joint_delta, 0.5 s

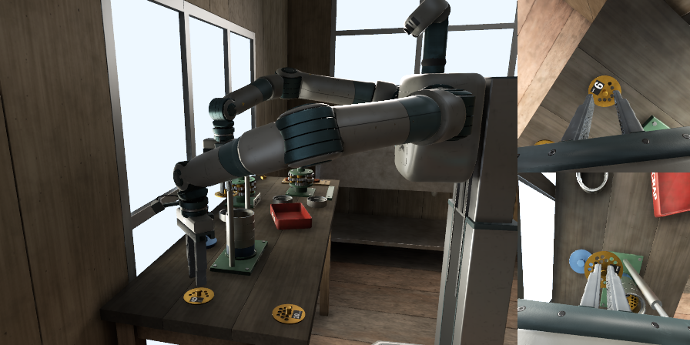R joints 102 5 -110 73 -73 76 -22, 672 38 985, 0 -1 -100, -100 7 0, 11. L joints 90 48 -110 85 -88 70 -103, 658 382 857, 0 0 -100, 65 -76 0, 38. Torso joints 731. Base. Camera 354 1205 1323, 17 -96 -23, -98 -17 -1

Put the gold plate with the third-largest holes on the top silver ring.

R505399500516507474611489 L500499500500500501501500 B500500500
